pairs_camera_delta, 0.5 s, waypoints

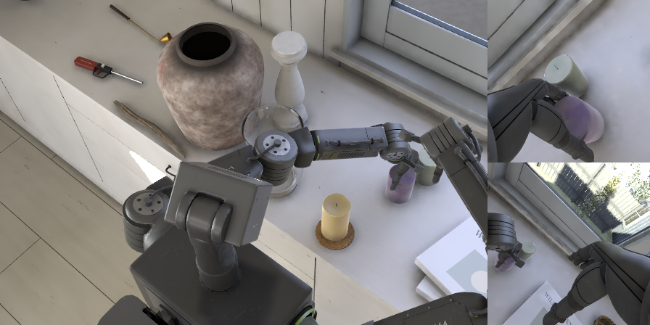R 414 0 1233, 8 59 81, 65 -64 41, 81, tips 13 -10 103, 18 89 104, 3 90 105, -11 90 102, -24 88 86. L 408 37 1568, -2 73 68, -66 50 -56, 81, tips 13 8 104, 17 -85 106, 4 -87 105, -10 -87 102, -23 -86 87. Camera 2200, -8 -58 -81

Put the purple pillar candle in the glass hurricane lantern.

R: position x=+0 y=-1 z=+0 rotation rx=+0.0 ry=+0.0 rz=-0.1 | L: position x=+0 y=+0 z=+0 rotation rx=+0.5 ry=+0.5 rz=+0.1 grip=-11 thumb thumb_x=+0 thumb_y=-7 thumb_z=+0 index index_x=+0 index_y=+4 index_z=+0 middle middle_x=+0 middle_y=+5 middle_z=+0 ring ring_x=-1 ring_y=+5 ring_z=+0 little little_x=+0 little_y=+4 little_z=+2
